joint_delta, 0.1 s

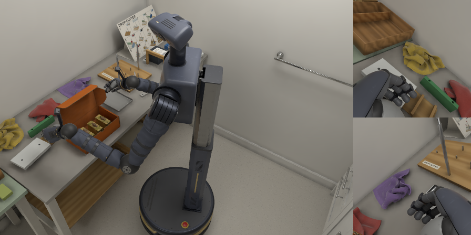R joints -3 13 -24 131 -32 -86 124, 485 -195 183, 78 27 -56, 18 -96 -21, 47, tips 15 14 124, 21 76 126, 4 77 125, -13 77 122, -28 79 110. L joints 22 15 -9 95 31 -61 64, 646 149 182, 29 -77 -56, -86 -47 21, 47, tips 14 -14 124, 21 -76 126, 4 -76 125, -12 -77 122, -27 -79 109. Torso joints 798. Base. Camera -74 1093 1312, 7 -71 -70, -99 -14 4

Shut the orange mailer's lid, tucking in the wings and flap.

R536485441485463439514504t501496500i500501500r500500500l500501500 L474487488553450478535508t500508500i500500500m500500500r500500500l500500500 B500500500
